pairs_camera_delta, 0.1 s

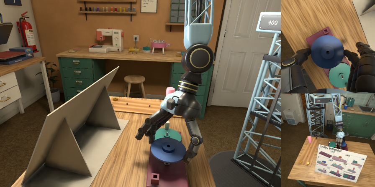R 88 165 554, -28 95 10, -77 -29 57, 102, tips 0 -65 176, 30 95 176, 0 60 178, -30 102 174. Camera 463, 2 -91 -40

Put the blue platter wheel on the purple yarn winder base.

position x=+1 y=+5 z=+2 grip=-15 thumb thumb_x=+0 thumb_y=+16 thumb_z=+0 index index_x=+0 index_y=+0 index_z=+0 middle middle_x=+0 middle_y=-24 middle_z=-2 ring ring_x=+0 ring_y=+6 ring_z=-5
